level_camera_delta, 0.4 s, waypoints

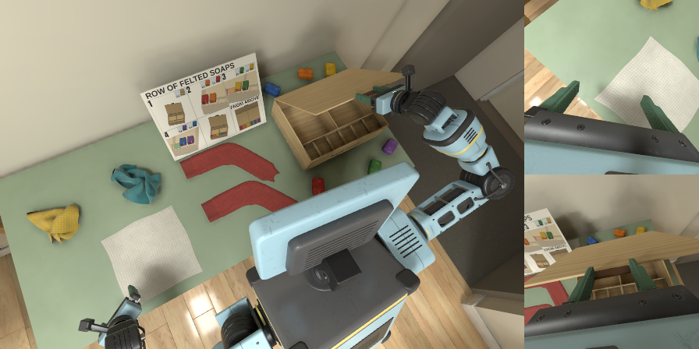R 416 710 511, -34 68 65, 89 0 46, 60. L -340 930 -139, -43 86 26, 51 0 86, 110. Base. Camera 1868, 10 95 30, 99 -10 0

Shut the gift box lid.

R520550460499500499497 L500500499 B499500500
